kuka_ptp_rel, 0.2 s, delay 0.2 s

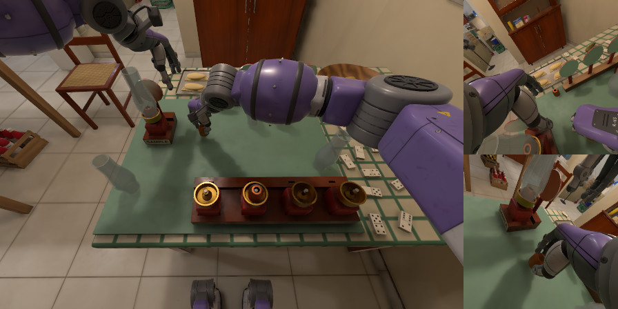R joints 107 15 -91 87 53 -55 42, 564 95 74, 1 -1 -100, 78 63 0, 25, tips 15 25 124, 24 65 125, 6 65 125, -10 40 59. L joints 138 46 -110 94 76 -51 59, 632 168 210, -1 -16 -99, -100 0 1, 67, tips 15 -6 124, 24 -88 126, 6 -88 125, -10 -40 66. Torso joints 375. Base. Head 0 56. Camera 175 0 482, 57 0 -83, 0 -100 0

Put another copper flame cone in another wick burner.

R: PTP_REL {A1 1.75, A2 9.33, A3 0.35, A4 8.43, A5 11.23, A6 1.73, A7 -15.97}
R: GRIP(10.4)
L: PTP_REL {A1 -4.00, A2 -6.43, A3 -0.16, A4 -8.29, A5 -3.36, A6 -0.64, A7 9.27}
L: GRIP(66.9)
SET_torso({t1 1.3})
